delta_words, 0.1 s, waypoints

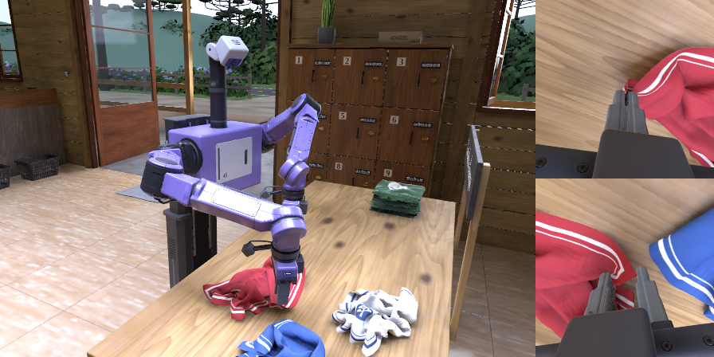R 47 551 818, -3 99 16, 12 16 -98, 27. L 86 511 1085, 0 100 0, -23 0 -97, 2. Base. Camera 1414, 1 29 96, 100 -2 0

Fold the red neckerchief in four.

R up 1 near 10 tipaway 8 tipleft 1 open 3 L right 0 tipaway 0 close 2 B500500500
